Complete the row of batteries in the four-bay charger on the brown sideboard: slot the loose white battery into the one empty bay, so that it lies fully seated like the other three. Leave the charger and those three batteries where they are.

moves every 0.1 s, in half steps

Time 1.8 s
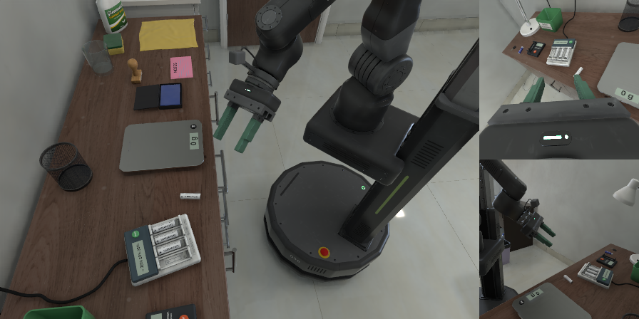C553 R494618348451560437436523573060e577507409

R455540482508538502500
R456540484509538504500
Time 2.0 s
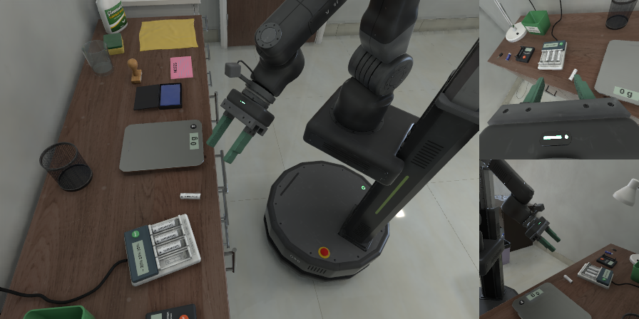C553 R489622346442562447446520582060e573508404

R457542485509538504500
R459540484509536504500
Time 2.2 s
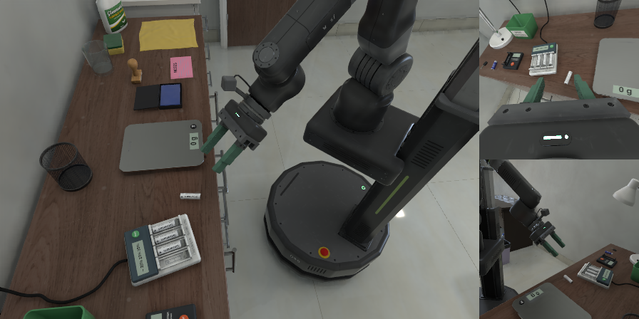C553 R486626345436563455455518588060e568510399

R460540486510536506500
R464538489510536506500
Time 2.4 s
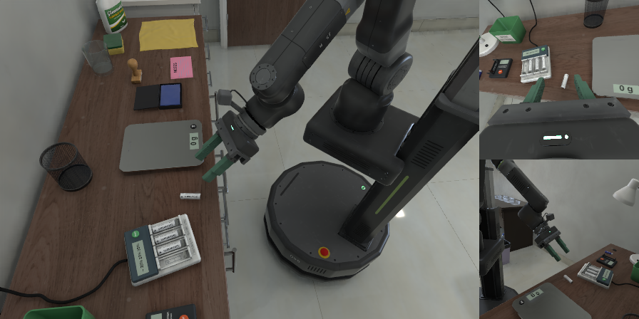C553 R480631342428563469470512595060e563513393

R466540489510536506500
R468540493511536507500
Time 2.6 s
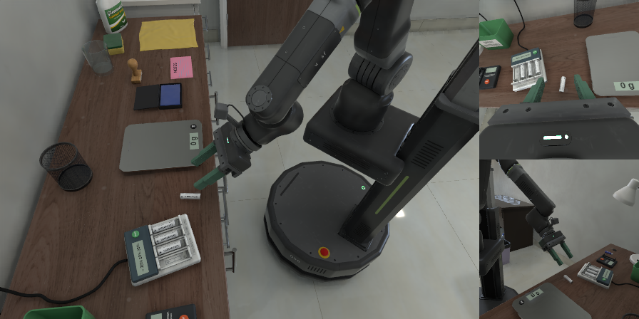C553 R477635341425562478480509597060e558517386

R471542494513536506500
R479542496511528503500
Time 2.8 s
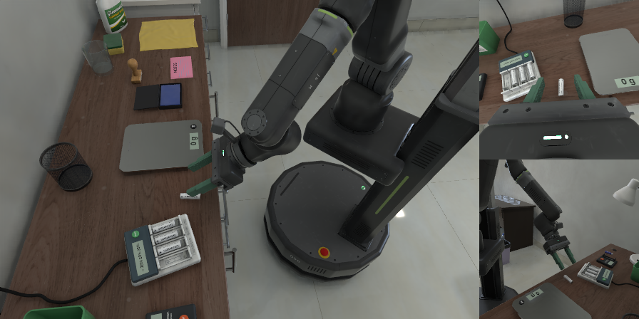C553 R473641340421561495496503600060e554521379

R489544497509516499500
R496532500
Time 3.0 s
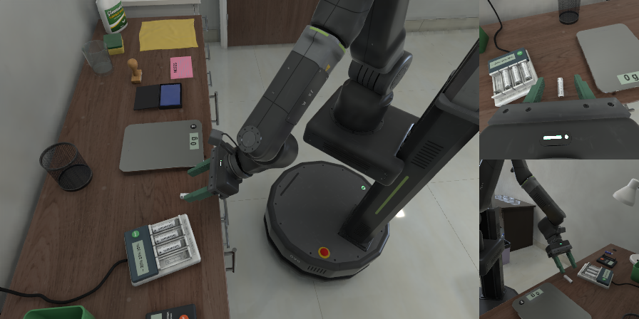C553 R473645340421562500500500600060e550525374

R499514503502502499500
hold
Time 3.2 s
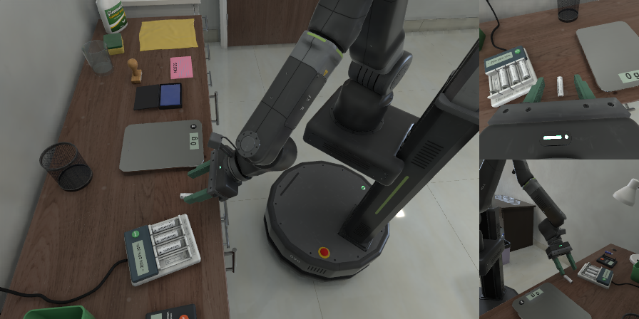C553 R472646340421562501501500600060e549526372

hold
R500500500
hold
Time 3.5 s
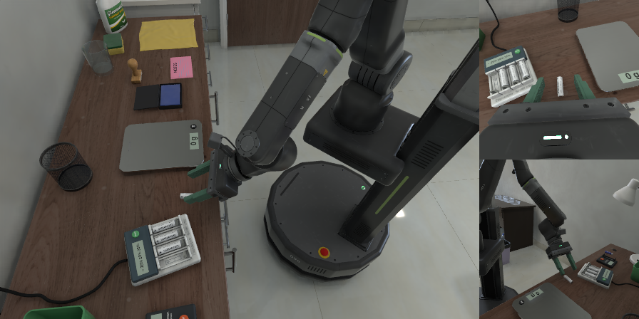C553 R472646340421562501501500600060e549526372

R501502502500500500476
R501514502
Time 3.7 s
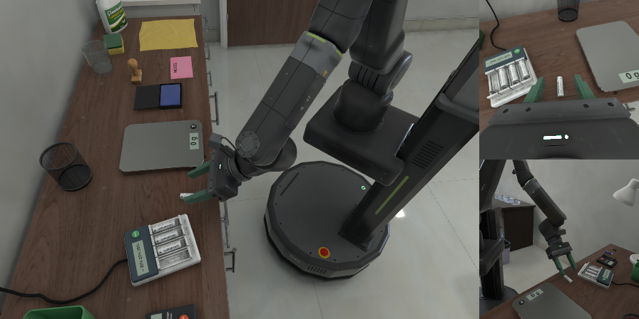C553 R472647340421562501501500600060e549526372

R503528501498500501500
R502530499
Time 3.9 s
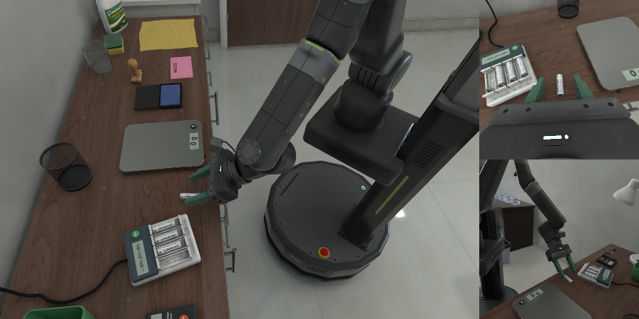C553 R473650340421562500501501600046e548528370

R501526502
R501518502
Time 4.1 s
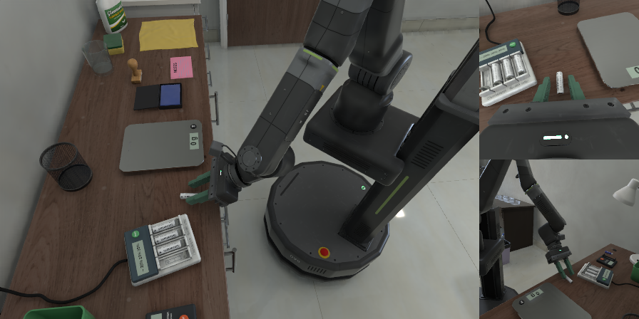C553 R472653340421561500501501600036e546530368

R501512502
hold
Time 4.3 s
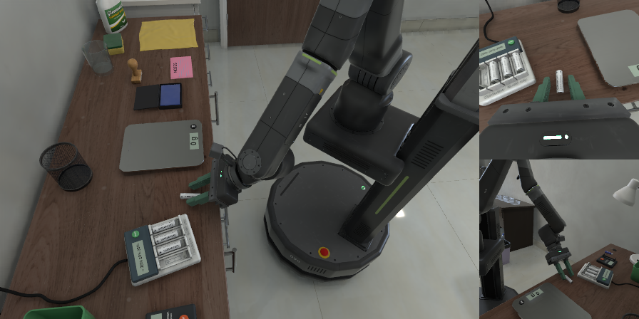C553 R472654340421561500501501600036e546531367

hold
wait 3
R502498503
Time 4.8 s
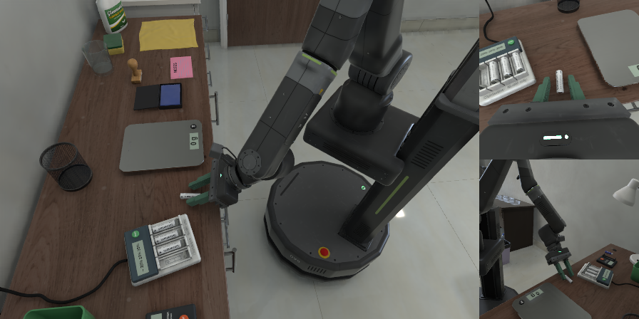C553 R472654340421561500501501600036e546531367

hold
R501498502
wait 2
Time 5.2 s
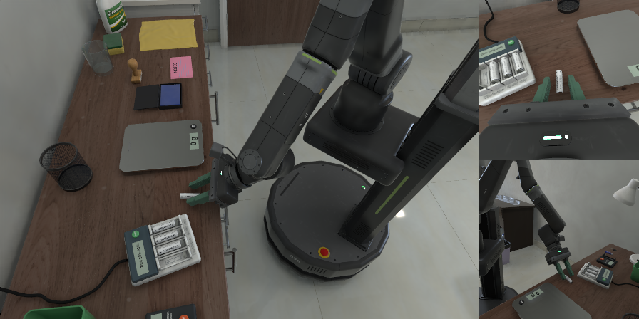C553 R473654340421561500501501600036e546531367

R501498502500500500474
hold
hold
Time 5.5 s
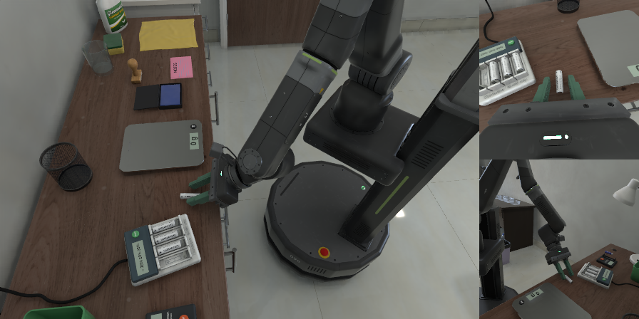C553 R473654340421561500501500600029e546531367

hold
hold
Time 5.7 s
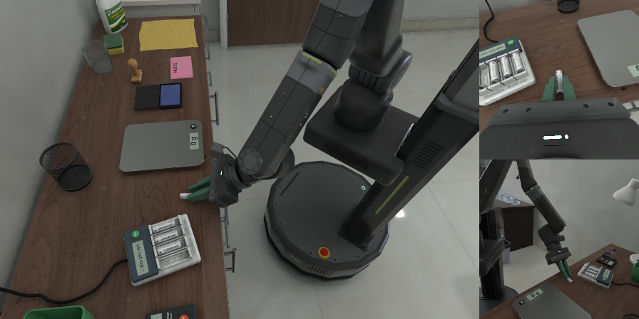C553 R473654340421561500501500600014e546531367

hold
R501494502
R500470500498500501500
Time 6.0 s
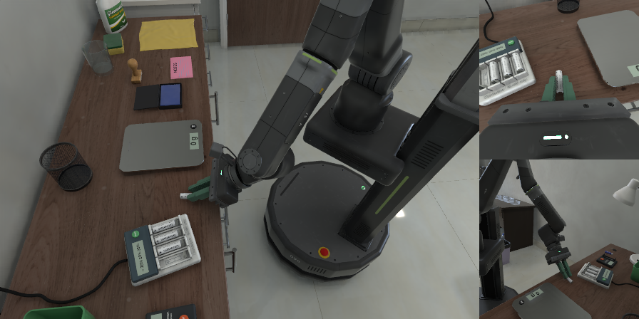C553 R473653340421561500501500600014e546531368

R499444498
R500430488501498497500
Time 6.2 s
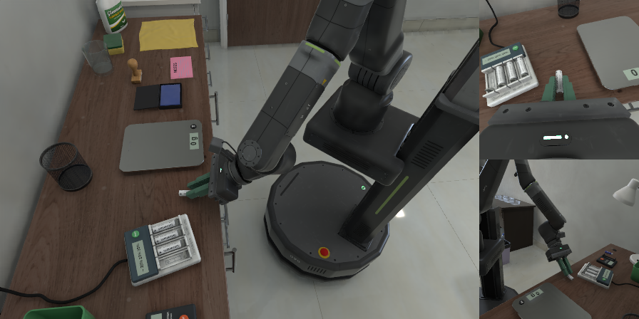C553 R472648340421561500501501600014e549527371

R497432471502494492500
R493448451502488487500
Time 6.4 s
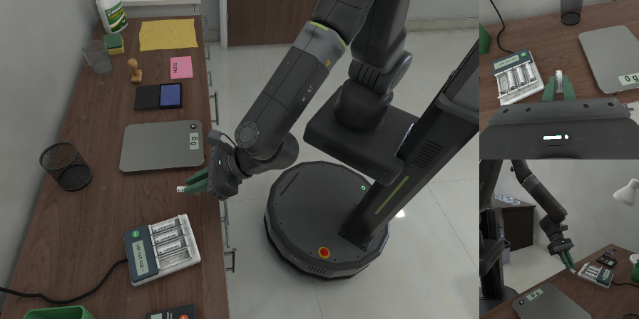C553 R472640337422563499499500600014e552523375

R488466435503484485500
R487484425503480485500
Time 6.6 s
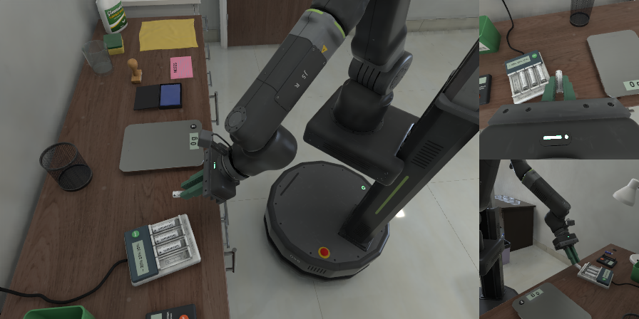C553 R471637330426567496494499600014e552523377

R489496421503478485500
R490502418501474486500
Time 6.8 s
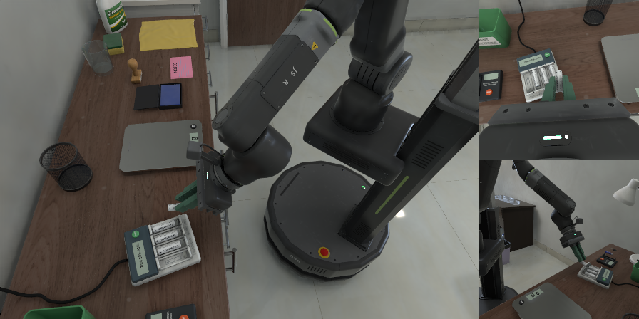C553 R470636321431572492486498599014e550524376

R490504418501472486500
R488508419499472487500
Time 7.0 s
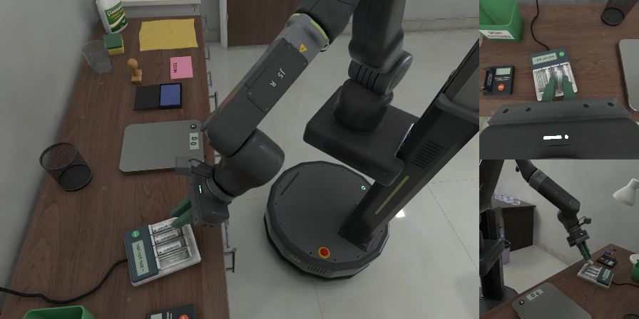C553 R469636312436575486476498597014e548526374

R489516425497472488500
R492526447499480491500
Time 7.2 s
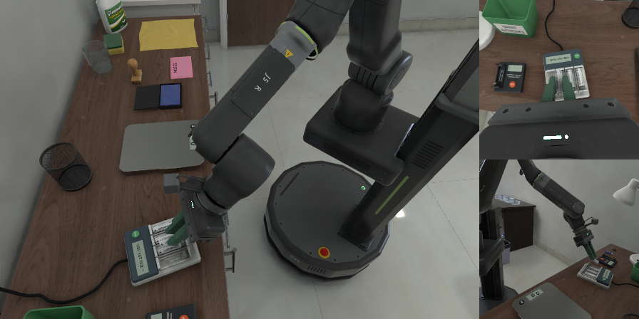C553 R468638304441578479466500594014e544529372

R496532470501490495500
R502522487
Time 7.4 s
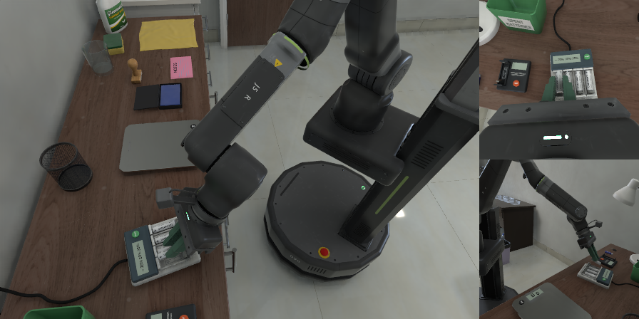C553 R468641300444580478462500593014e542532370

hold
hold
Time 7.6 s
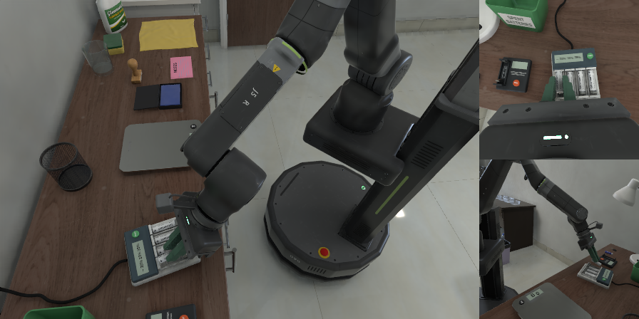C553 R468642299444580477462500593014e542532369

R499500503
R499502503
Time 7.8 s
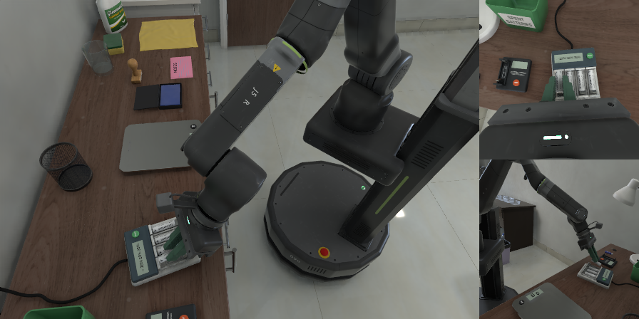C553 R468642300444580477462500593014e542532369

R501508502
R501516502
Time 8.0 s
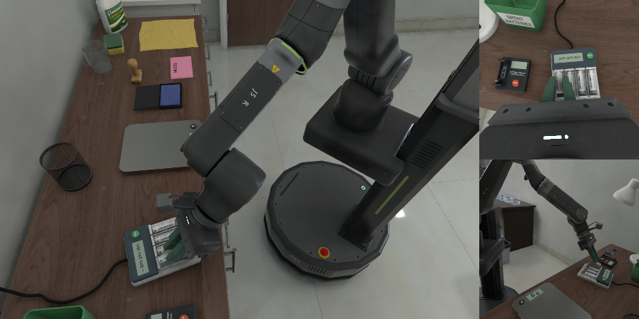C553 R468643300444580477462500593014e541533369

R501518502
R499516503
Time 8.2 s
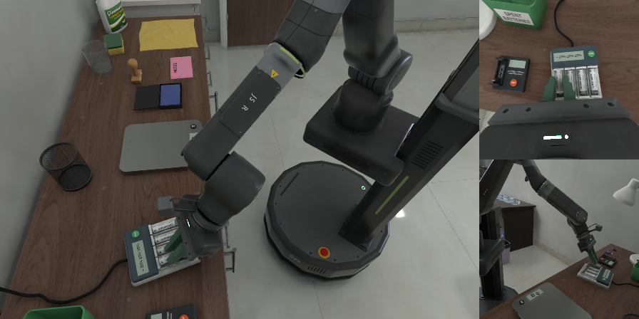C553 R468645300444580477462500593014e540534368

R498514501
R498512501
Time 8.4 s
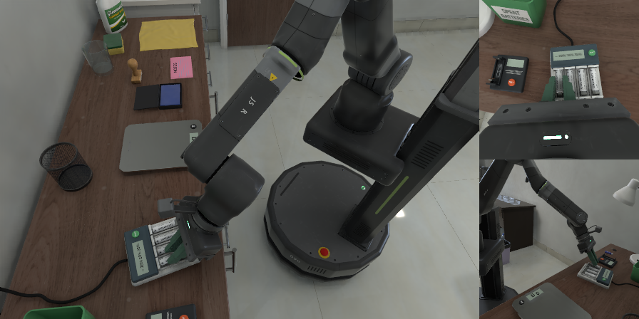C553 R467647300444580477462500593014e540535368

R500510500
R501512502
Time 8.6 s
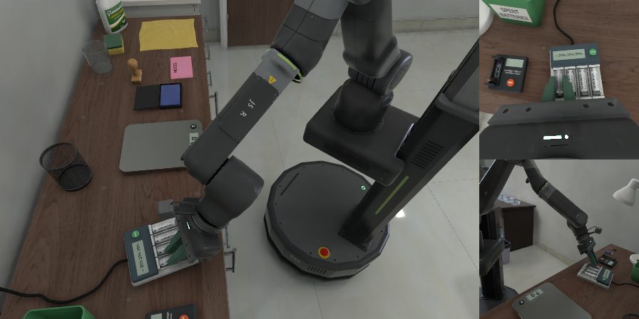C553 R467648300444580477462500593014e539535367

R501516502
R499514503
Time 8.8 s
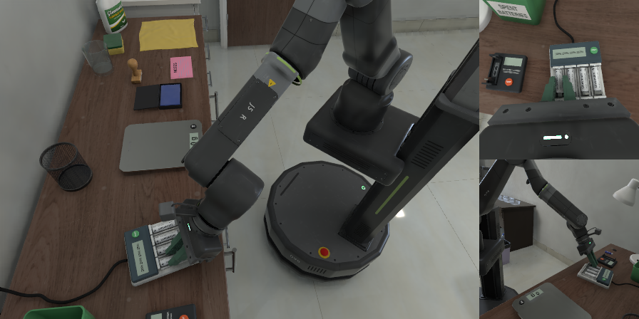C553 R468650300444580477462500593014e539536367

hold
hold
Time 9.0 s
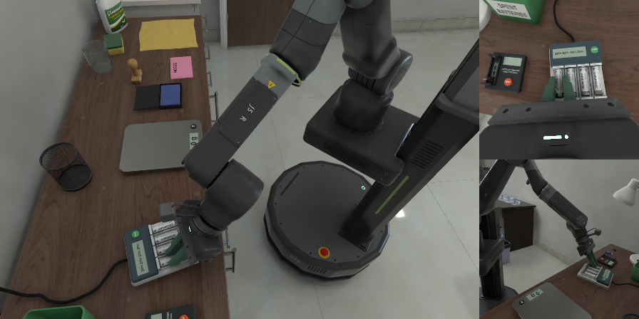C553 R468650300444580477462500593014e539536367

R501498502
hold
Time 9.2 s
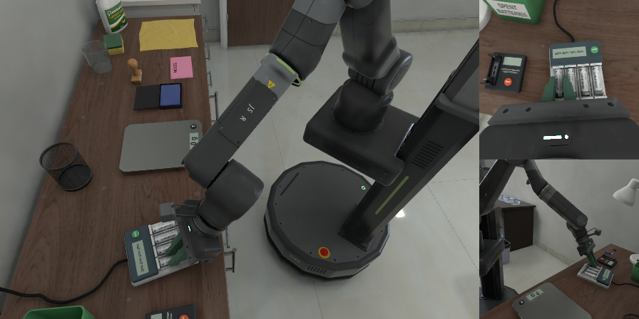C553 R468650300444580477462500593014e539536367

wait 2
R501500502500500500510
R501500502500500500504
hold
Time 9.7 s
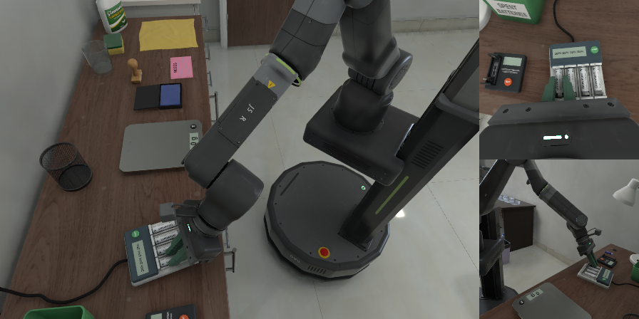C553 R468650300444580477462500593014e539536367

hold
hold
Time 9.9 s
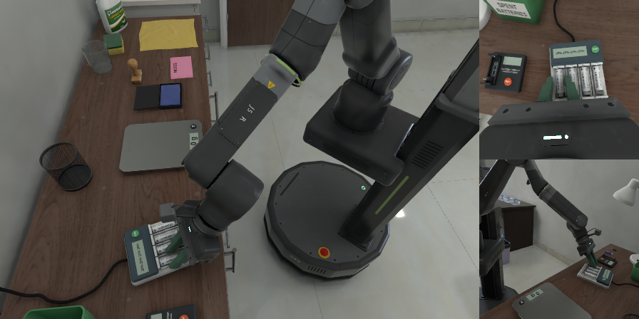C553 R468650299444580477462500593023e539536367

R499498503
hold
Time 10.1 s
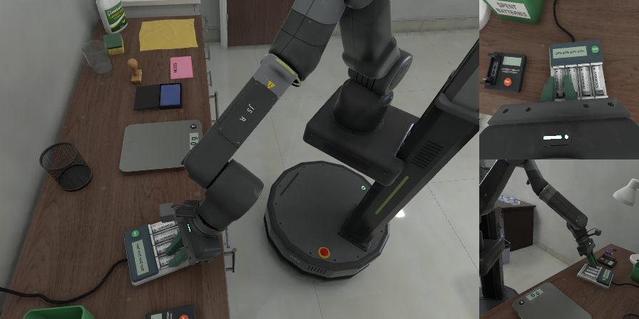C553 R467650300444580478462500593018e539536367

hold
hold
R501486502
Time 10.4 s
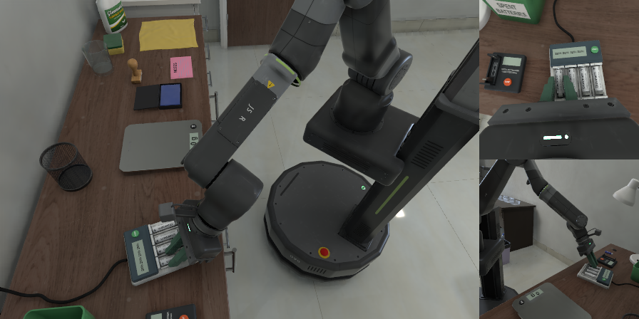C553 R467650300444580478462500593018e539536367

R503470501
R510450506
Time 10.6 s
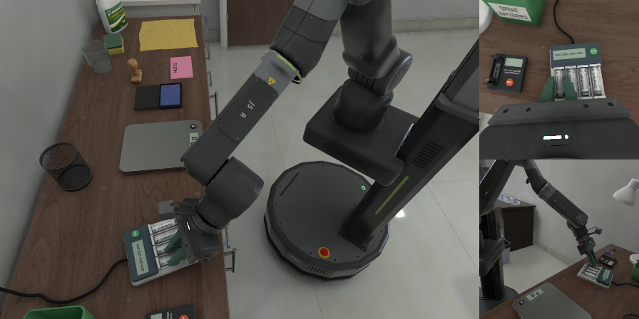C553 R467647300444580478462500593018e540535368

R521434509
R536424514
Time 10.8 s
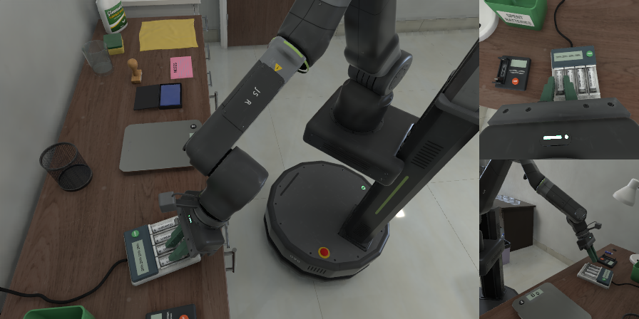C553 R469640301444580477462500593018e543531371

R545426518
R546438520
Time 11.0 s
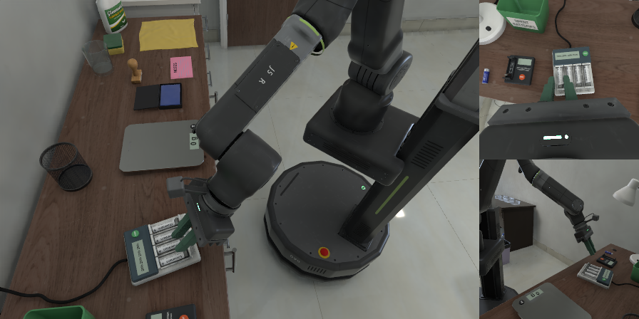C553 R474632302444580477462500593018e549525375

R539454517
R524476509
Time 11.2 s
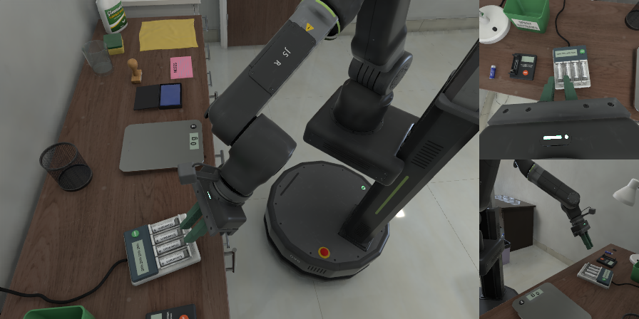C553 R479627304444580477462500593018e553522378

hold
hold
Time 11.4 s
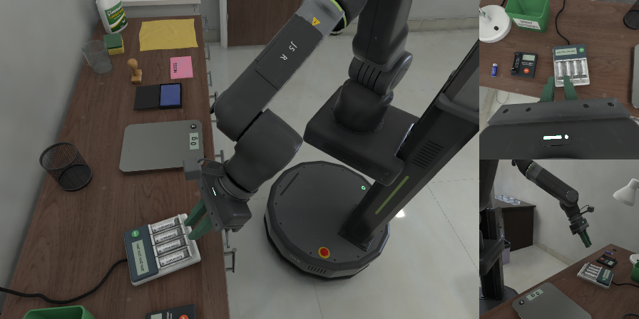C553 R480626305444580477462500593018e554521378

hold
R501496502
